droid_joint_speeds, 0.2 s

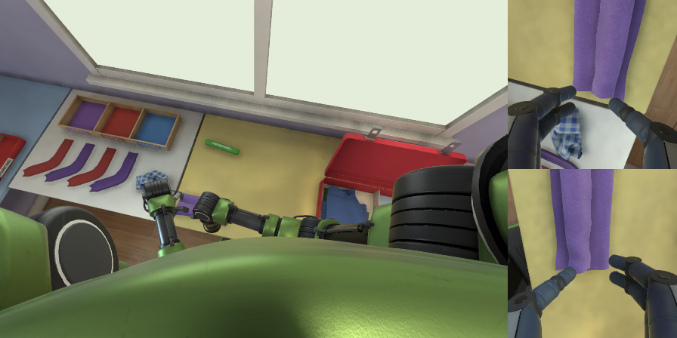R joints -66 1 84 18 -89 77, 250 127 88, 36 -7 -93, 91 -18 37, 40, tips 0 -29 146, 12 29 147, -12 28 146. L joints 18 -22 104 -16 -99 -34, 309 307 87, 32 -2 -95, -90 29 -31, 40, tips 0 29 146, 12 -28 147, -12 -28 147. Torso joints 761. Base. Head -6 69. Camera 87 -4 1001, 36 -4 -93, -10 -100 0

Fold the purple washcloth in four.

[0.04, -0.01, 0.04, 0.04, -0.05, -0.09, 0.68, 0.000, 0.000, 0.000, 0.000, 0.000, 0.000, 0.000, 0.000, 0.000, -0.01, 0.00, 0.03, 0.00, -0.03, 0.00, 0.68, 0.000, 0.000, 0.000, 0.000, 0.000, 0.000, 0.000, 0.000, 0.000, 0.000, 0.000, 0.000, 0.00, 0.00, 0.00]
